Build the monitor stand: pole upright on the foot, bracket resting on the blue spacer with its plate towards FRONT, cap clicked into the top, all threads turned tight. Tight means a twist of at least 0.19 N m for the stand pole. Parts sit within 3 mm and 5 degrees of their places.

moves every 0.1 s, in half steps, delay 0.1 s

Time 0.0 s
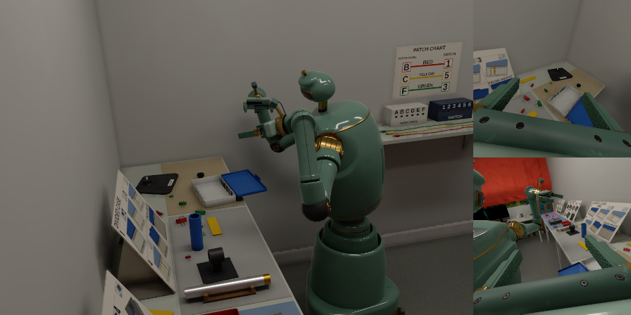C522 R521629733499506400400495500110e548692792 L507617618420528552556505583110e560669569

hold
R503496500e503494507 L503496500
R503488500e512482521 L504488501e507488497
R504476501e519466528 L504476501e512476497
R507464500e523452529 L506464499e517466497
R506456499500500503500e526442526 L506456499500500503500e518456496
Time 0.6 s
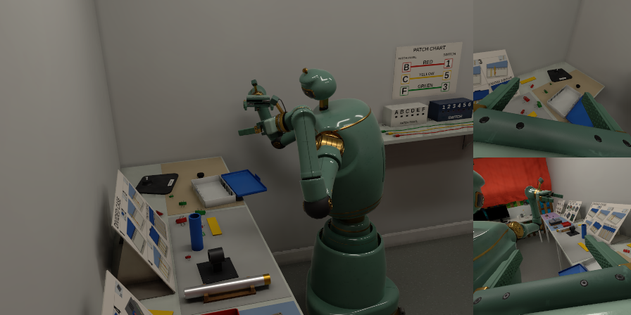C522 R521624733499507400400495500110e551686797 L508612618420528553556505583110e562664568

R503450500e524436525 L503448500e519448494
R503444500500500500500e519432521 L503444500e517440493
R502450501e518440516 L503450500e516446495
R500456500e519446511 L501458498e515454496
R500458500e519448508 L500458500e514454498
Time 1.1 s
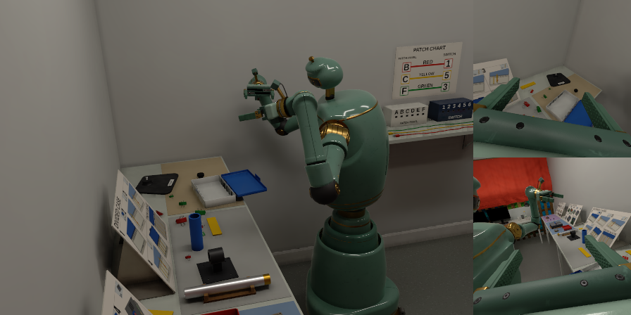C522 R522611733499507400400494500110e556669802 L508599618420528553556506583110e567651566

R500456500e519444508 L502456501e512452497
R502458501e519448508 L503458500e514454498
R502458501e517448507 L501458498e512454497
R500460500e515450506 L500458500e512454497
R500462500e514450505 L500460500e511456498
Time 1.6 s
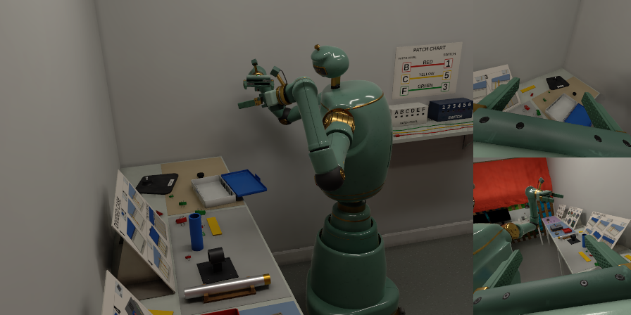C522 R522599733499507400400494500110e561655804 L508588618420528553556506583110e571638566

R501462498e515452503 L502462501e511458498
R500458500e514448505 L502458501e511454498
R500458500e514448505 L500458500e512452497
R502458501e512448504 L500458500e511452498
R500458500e512448504 L500460500e511454498
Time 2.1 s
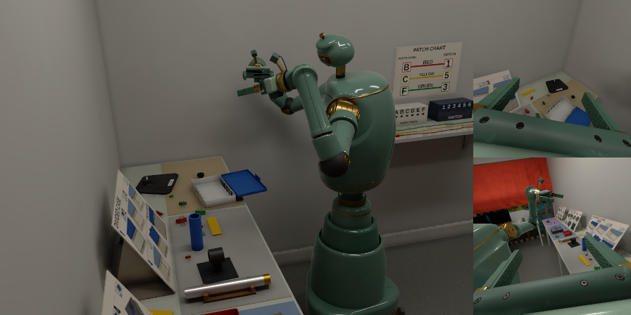C522 R522589733499507400400494500110e564641805 L508577618420528553556506583110e574626565

R500458500e512448504 L501458498e510454497
R500458500e512448504 L500458500500500500500e510452497
R500460500e512448504 L500458500e510452497
R499462502e511448505 L500462500e510454497
R499462502e511450505 L500462500e508456499
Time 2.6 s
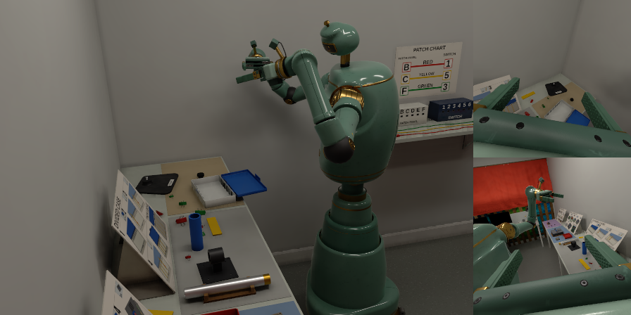C522 R521578733499507400400494500110e567628806 L508566618420528553556506583110e577614564

R500468500e514454505 L499468502e507464500
R500478500500500497500e515462506 L500478500500500500500e506474502
Re510478507 L500490500e504486501
R497498500500500500500 Le503494500
hold
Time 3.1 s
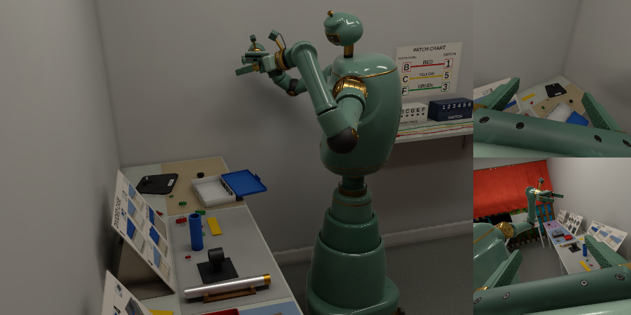C522 R521574733499506400400495500110e570620807 L508562618420528553556506582110e578609564

L500498500
hold
hold
B501501502
B503503506
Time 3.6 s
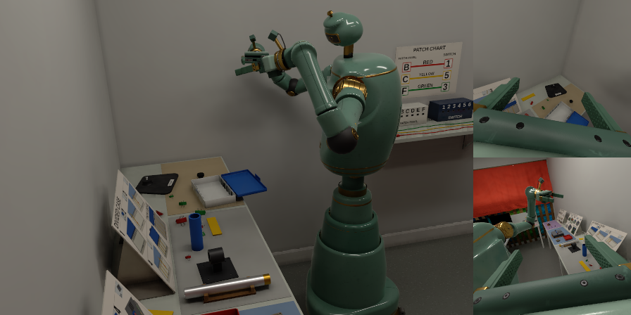C522 R521574733500506400400495500110e569620807 L507562618420528553556506583110e578609564

B506505511
B508508517
B511511522
B514514527
B516516533
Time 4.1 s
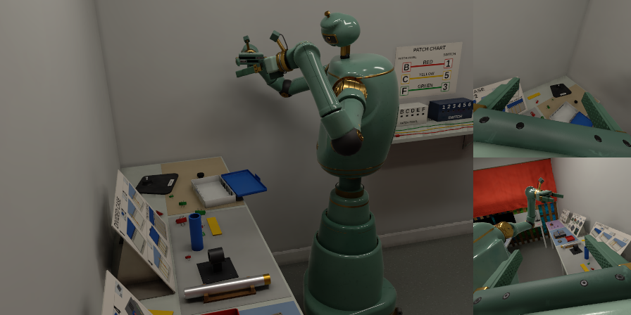C522 R513574722506506400400495493110e556620800 L507562607416528547550506586110e581609557

B518519538
B521521542
B523523545
B524525550
B526527553
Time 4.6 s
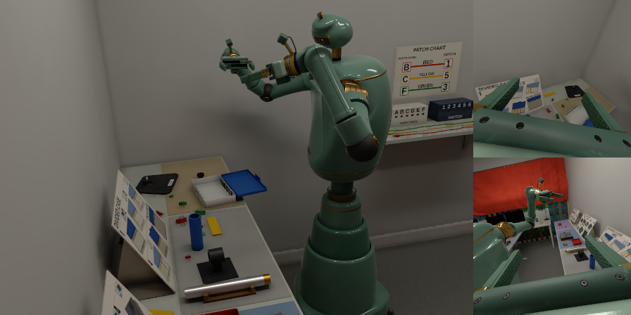C522 R497574695522506403403495478110e528620778 L510562580410528533536506593110e591609543

L502498497501500498500 B527528556
B529530559
B530531561
L501500498 B530532562
B530532563
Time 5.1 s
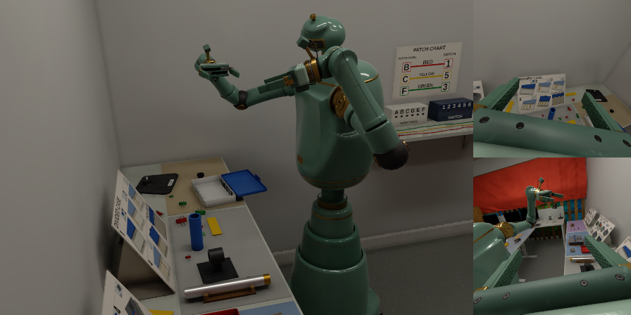C522 R483574653542506410410495457110e495620741 L520562544405529513515505599110e608608525

B530532563
R503498502 B531533564
B531533564
B530531562
B529531560
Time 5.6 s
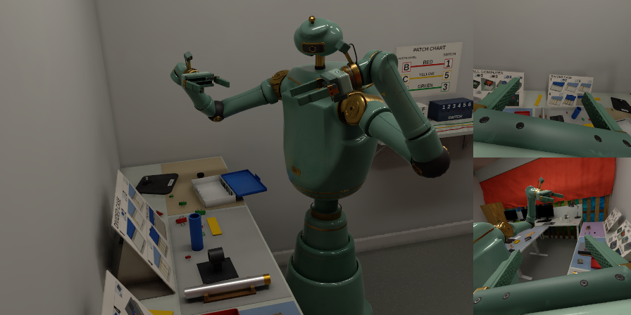C522 R478574607562507422422495438110e470620696 L540562509405529491492505600110e629608511

B529530559
B528529557
B526527554
B525526550
B523524547
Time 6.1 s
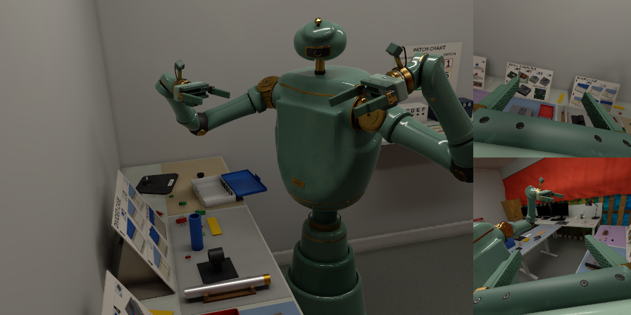C522 R483574566577506436436495423110e457620652 L563562483408529472472505596110e650608503

B521521543
B519519539
B516517533
B514514528
B512511524
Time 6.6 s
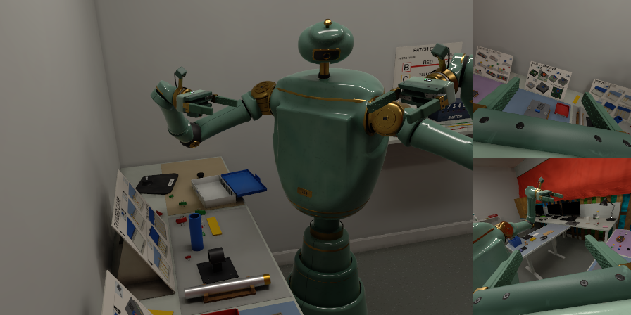C522 R491574540585507447447495415110e454620622 L582562469413528460459505591110e665608501

B509509519
B507507513
B504504507
hold
hold
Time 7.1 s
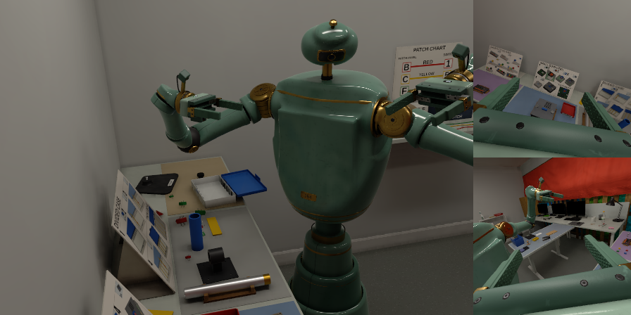C522 R494574532587507451451495413110e453620612 L588562465415529456456505589110e670608500

hold
hold
hold
R500500500
R501508496507502497500
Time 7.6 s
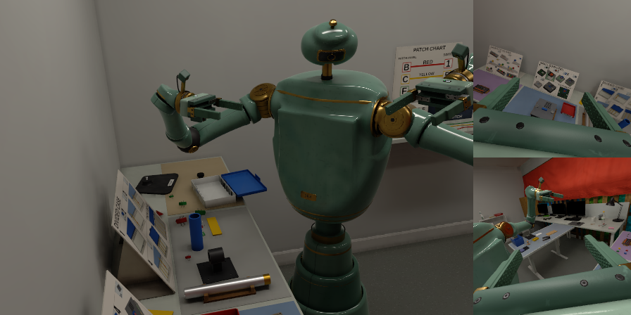C522 R494574533587506451451495413110e453620612 L588562465415529456456505589110e670608500

R502526484520504497500
R502546470534506495500e505504489
R503566458547510492500e509508484
R505590449561514490500e510512483
R506610447574520489500e511512481
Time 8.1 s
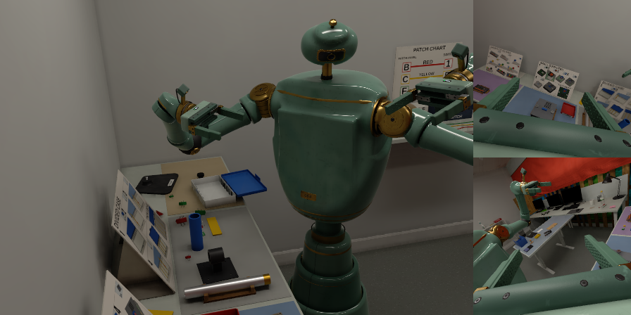C522 R495588524584518449446528421110e455621609 L588562465415529456456505589110e670608500

R506630447584526489500e512514479
R506644450590532491500e515512479
R507660456596538493500e518514476
R506668467598544497500e518514476
R504672481596550500500e519516477
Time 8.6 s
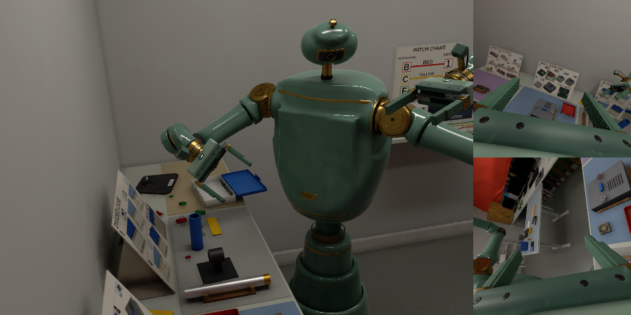C522 R497628512573553456437576486110e459626603 L588562465415529456456505589110e670608500

R497668493593556505500e519516477
R494660505586558510500e521516478
R491650513579560517500
R488636521569560520500
R484620525558556522500
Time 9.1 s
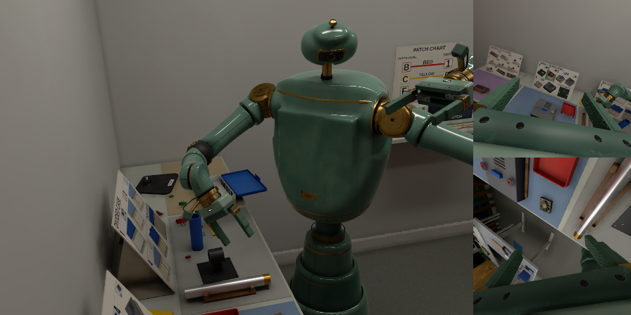C522 R496666512551583475445553565110e464629598 L588562465415529456456505589110e670608500

R482600529547550524500
R481580526537544524500
R482562522528536523500
R487544518520528517500
R492526511512518511500
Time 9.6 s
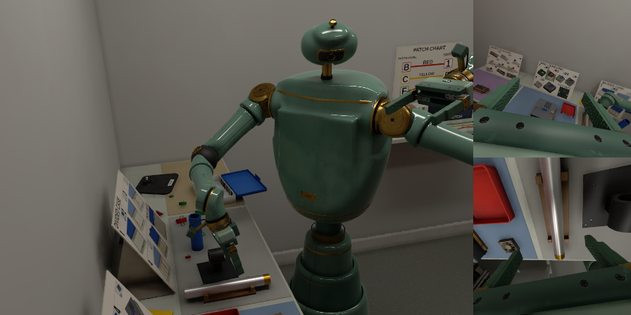C522 R491689519526596493472515595110e468632595 L588562465415529456456505589110e670608500

R496510505
R499502502
R500498500500500500500
hold
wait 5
R502508501500500500460
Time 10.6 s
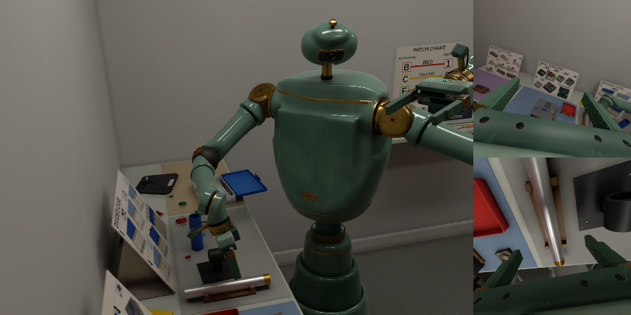C522 R490691520523597495477511597110e469633594 L588562465415528456456505589110e670608500

R504518501499502502460
R506528502499502502463
R507534500
R507540500500502500500
R508542499
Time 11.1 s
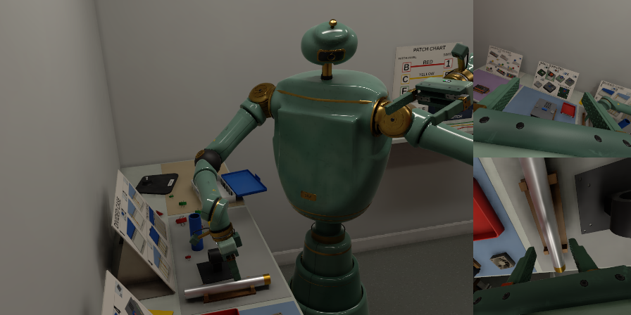C522 R492699520522597494478511597058e472636594 L588562465415529456456505589110e670608500

R509542501
R508538499
R506530499
R506522499
hold
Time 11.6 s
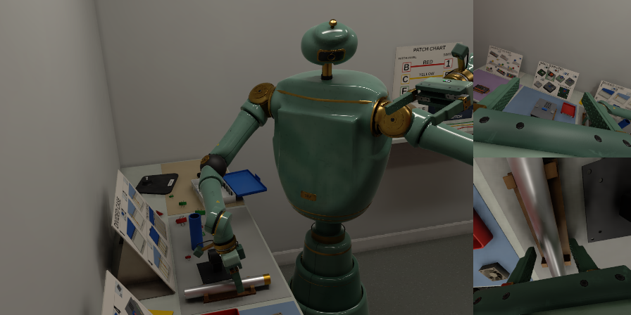C522 R494708519522597494479511597058e476640593 L588562465415529456456505589110e670608500

R502502501
R500500500499502502460
R500500500500502500460
R502500501500500500460
R502500501500500500490
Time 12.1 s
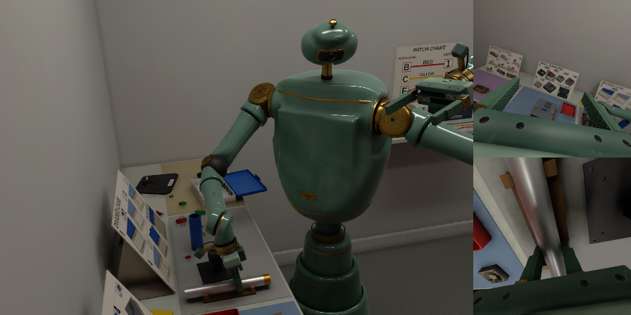C522 R494708519522597494480511597031e476640593 L588562465415528456456505589110e670608500

R499500502500500500490
R499500502500500500490
hold
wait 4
R500482500
R502462501
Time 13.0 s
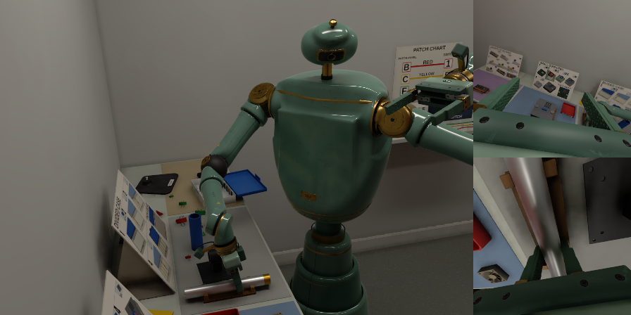C522 R494707519522597494480511597031e475640593 L588562465415529456456505589110e670608500

R500440503
R497424508
R492414519
R488410531
R485406541
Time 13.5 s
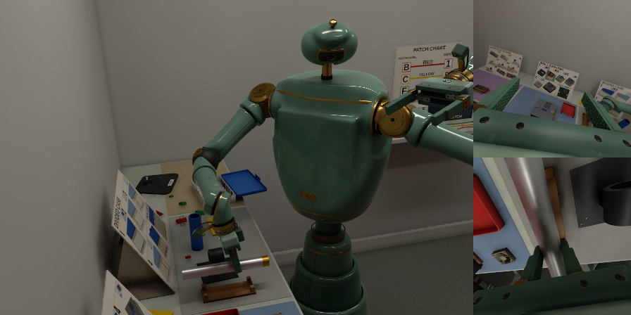C522 R492688523522597493480511597031e466632598 L588562465415528456456505589110e670608500

R483402547
R481402550
R479400549
R479400549
R481400550
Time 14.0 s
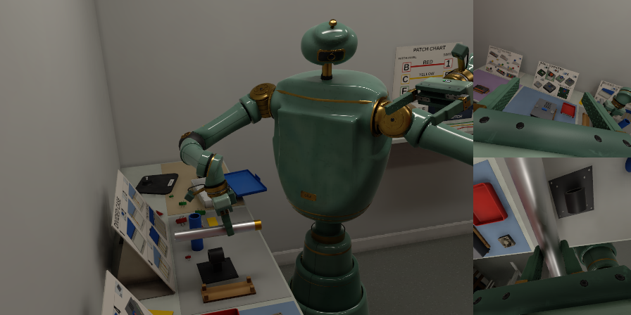C522 R488663535522597493480511597031e455620608 L588562465415528456456505589110e670608500

R481402550
R480406548e477456532
R484420540
R489436532
R494462518
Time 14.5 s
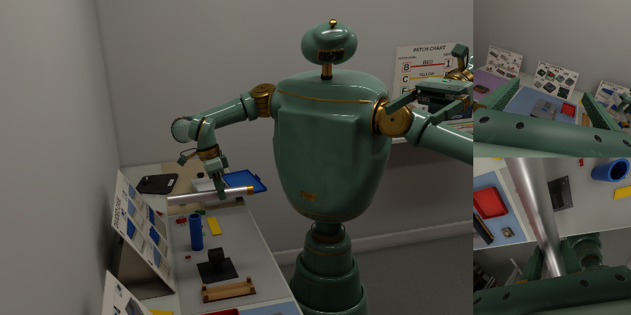C522 R483641547522597493480511597031e449609616 L588562465415528456456505589110e670608500

hold
hold
hold
hold
B497496498
B492489494
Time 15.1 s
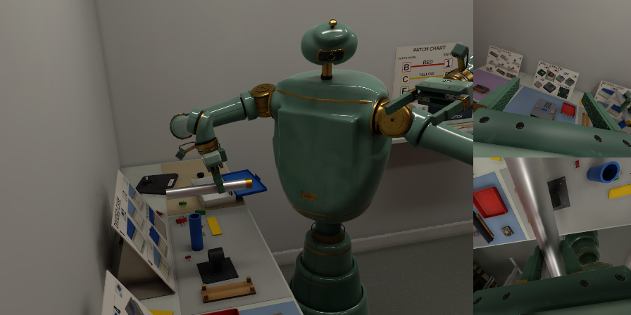C522 R483640548522597494479511597031e449608617 L588562465415529456456505589110e669608501

B486480490
B480473486
B475468483
B472464481
B472462480
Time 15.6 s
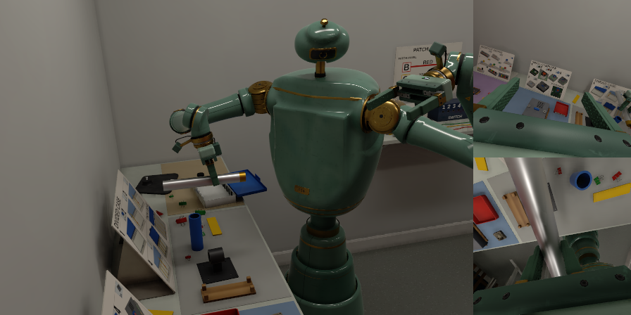C522 R477640568522597493484511598031e446608641 L577562480413529460460505591110e660608514

B472462480
B473464481
B476468484
B481474487
B486481490
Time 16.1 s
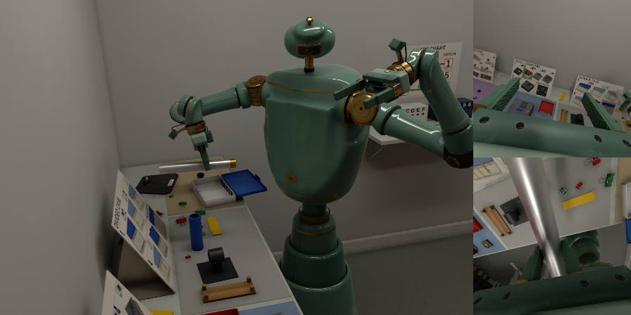C522 R470640597522597491491511599031e443608671 L564561504410528466466505594110e649608530

B492490494
hold
hold
hold
hold
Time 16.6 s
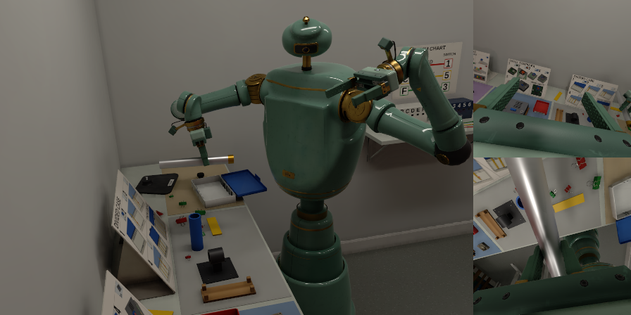C522 R469640603521597491492511599031e443608675 L562562507410529467467505594110e648608532

hold
hold
hold
hold
hold
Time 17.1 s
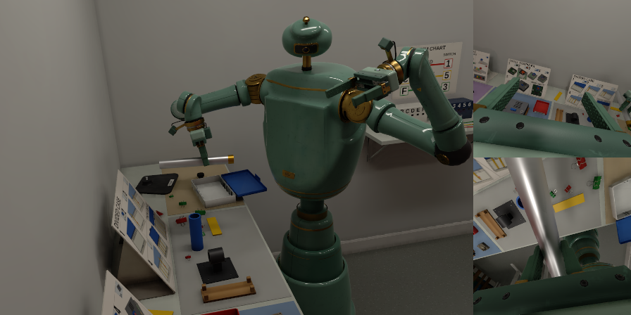C522 R469640603521597491492511599031e443608675 L562562508410529467467505594110e648608532

hold
R484504523498498506500
R463510545495496514500
R444518568493494520500
R434520581492492524500
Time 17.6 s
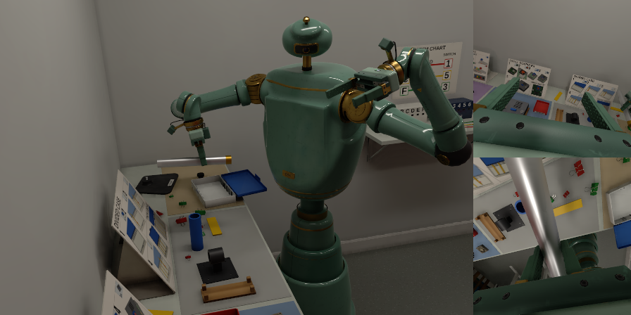C522 R465641607517598490490512599031e443608681 L562562507410529467467505594110e648608532

R430522587492492529500
R427522588492492529500
R427522588492492529500
R427522588493492527500
R428522589493490527500
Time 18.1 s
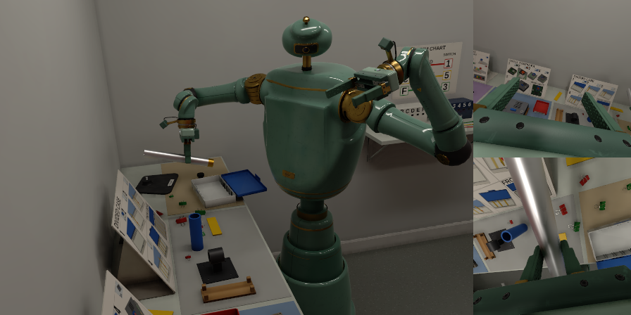C522 R444648632492598482478516596031e450603716 L562562508410528467467505594110e648608532

R428520589492490529500
R427520588492492529500
R430520587492492529500
R428520586492492529500
R427520588490492527500
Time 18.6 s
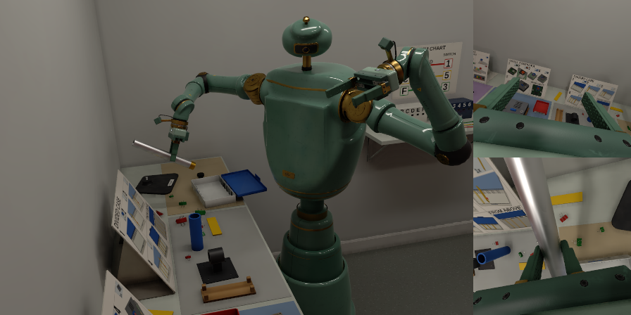C522 R427654653471592474467516593031e462592735 L562562508410528467467505594110e648608532

R430520587490492527500
R428520589490492527500
R427520588490494527500
R427520588492494529500e524494518
R428522589492492529500
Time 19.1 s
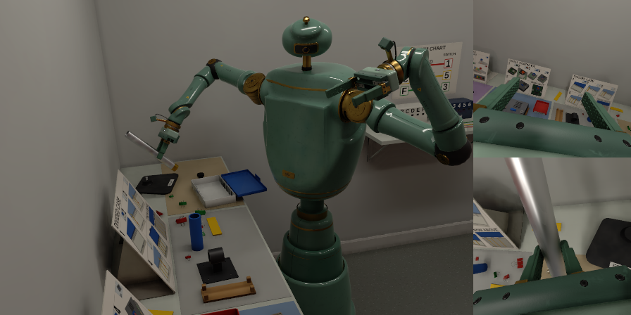C522 R408659676452580464456513589031e474581745 L562562508410528467467505594110e648608532

R428520589490492527500
R428520589490492527500
R427520588492494529500
R426522589492494529500
R429522584491494526500
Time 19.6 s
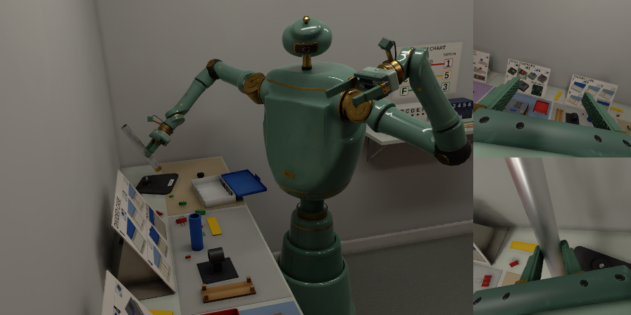C522 R387665701435560453445506584031e472584744 L562562508410528467467505594110e648608532

R441528571494494523500
R456532554494496518500
R473534530497498510500
R488532513
R496520502499502502500
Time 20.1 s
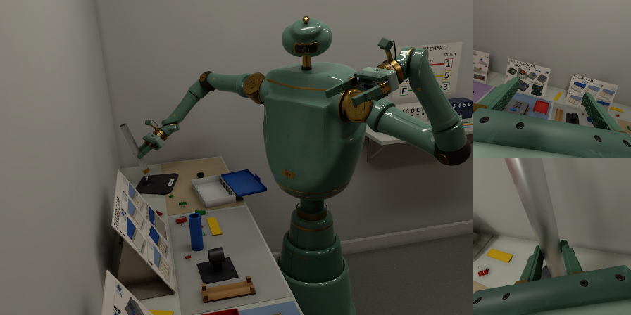C522 R376672716430547447440501580031e466594739 L562562508410529467467505594110e648608532

hold
hold
hold
R498506499
R497514500
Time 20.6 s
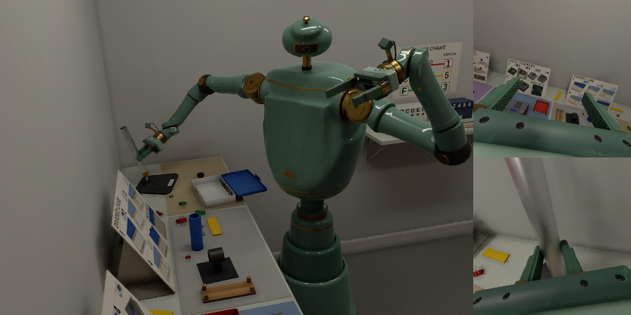C522 R376675716429547447441501581031e464597737 L562562508410528467467505594110e648608532

R500516503
R503514502
R506506505
R510500507
R513500509496500505500
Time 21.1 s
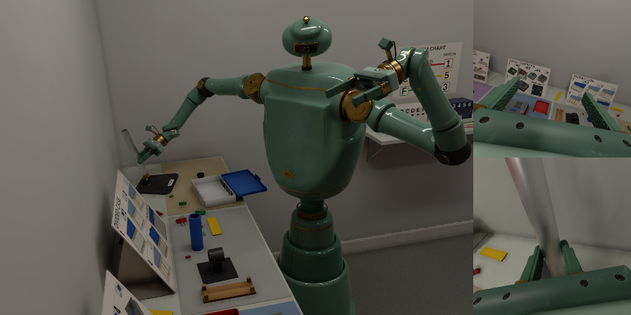C522 R376678717429546447441501581031e463599736 L562562508410529467467505594110e648608532

R516500512494500508500
R518500513490500510500
R519500514488500513500
R516500512488500516500
R515502511489502515500
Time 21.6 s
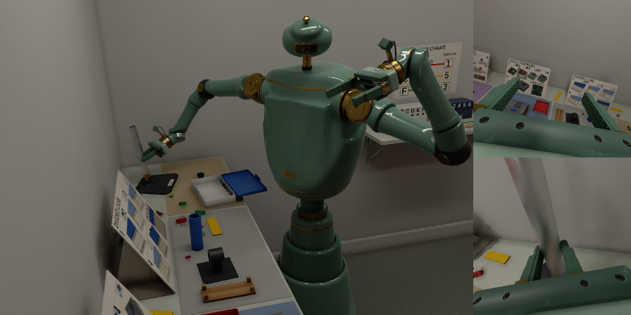C522 R380677719423529443441501581031e463603735 L562562508410528467467505594110e648608532

R511504508492500511500
R508506506494500508500
R503506502498500503500
hold
R500508500500500497500
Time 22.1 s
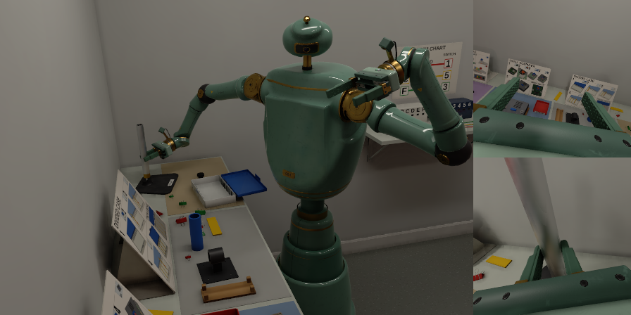C522 R382677721421520442441501581031e463607734 L562562508410528467467505594110e648608532

hold
hold
R500502497
R500496497502500497500
R496490495505500494500
R491486491507500490500
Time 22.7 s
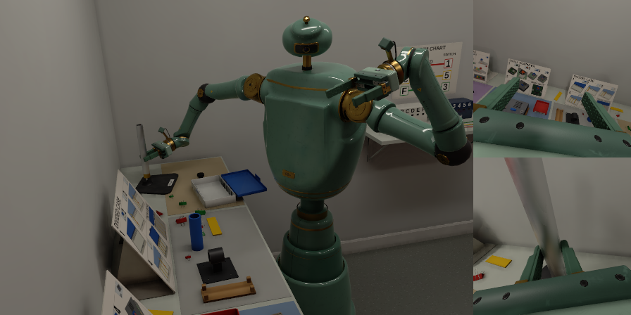C522 R381676721421522443441501581031e463605735 L562562508410529467467505594110e648608532

R487490488509498487500
R483494485512498484500
R481498486513500482500
R482498487513500482500
R485496489511500485500
